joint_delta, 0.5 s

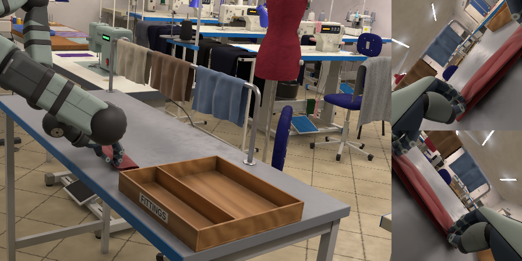R joints 58 34 90 120 59 93 -29, 455 -99 841, 39 -5 -92, 92 -8 39, 0, tips 13 37 103, 18 47 104, 3 46 104, -11 43 102. L joints 107 10 21 120 -1 70 -27, 491 92 848, 40 -9 -91, -90 17 -41, 0, tips 13 -37 102, 18 -47 105, 3 -47 104, -10 -45 102. Torso joints 750. Base. Camera -175 -1245 1354, 59 75 -30, 80 -60 9

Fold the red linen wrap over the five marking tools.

R488501510499494495487500t501507497i500495498m500498499r500500500 L495499499500500502500500t501493497i500505498m500499500 B500500500
